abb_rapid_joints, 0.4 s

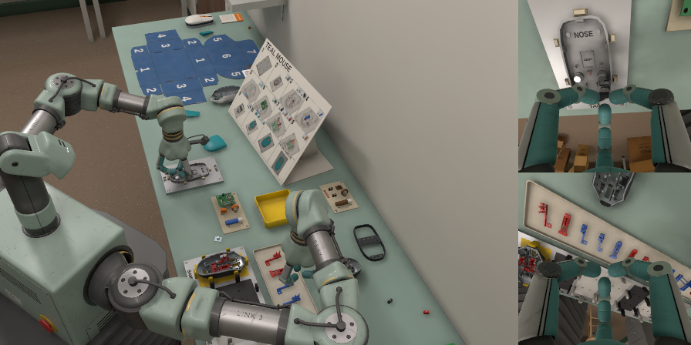R joints 99 76 -92 123 -123 114 -39, 374 -378 134, 1 0 -100, -65 -76 -1, 13, tips 0 -14 132, 12 7 132, -13 7 133. L joints 94 28 -106 89 -113 91 -69, 543 145 46, 0 0 -100, -21 -98 0, 12, tips 0 15 133, 13 -8 133, -10 -6 130. Torso joints 310. Base. Camera -284 -684 1175, 60 39 -70, 55 -83 1
T_ROB_R: MoveAbsJ [98.7,75.5,-92.4,123.1,-122.9,114.2,-39.5], vmax, fine, tool0;
T_ROB_R: g_MoveTo 12.6;
T_ROB_R: Set_thumb [0.0,-14.2,132.0];
T_ROB_R: Set_index [12.4,6.8,132.1];
T_ROB_R: Set_middle [-12.8,7.0,132.5];
T_ROB_L: MoveAbsJ [94.1,28.1,-106.0,88.5,-113.0,90.5,-69.4], vmax, fine, tool0;
T_ROB_L: g_MoveTo 12.5;
T_ROB_L: Set_thumb [0.0,15.4,132.6];
T_ROB_L: Set_index [13.4,-8.4,132.9];
T_ROB_L: Set_middle [-9.9,-5.6,130.3];
Set_torso [310.1];
Set_base [0.0,0.0,0.0];

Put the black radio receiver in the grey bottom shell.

T_ROB_R: g_MoveTo 12.9;
T_ROB_R: Set_thumb [0.0,-13.7,132.1];
T_ROB_R: Set_index [12.5,6.3,132.2];
T_ROB_R: Set_middle [-12.3,6.9,132.5];
T_ROB_L: MoveAbsJ [93.1,27.7,-106.1,88.3,-114.2,89.4,-67.5], vmax, fine, tool0;
T_ROB_L: g_MoveTo 0.0;
T_ROB_L: Set_thumb [0.0,12.3,130.7];
T_ROB_L: Set_index [10.8,-3.9,130.5];
T_ROB_L: Set_middle [-9.8,-5.5,130.3];
Set_base [0.0,0.1,0.0];
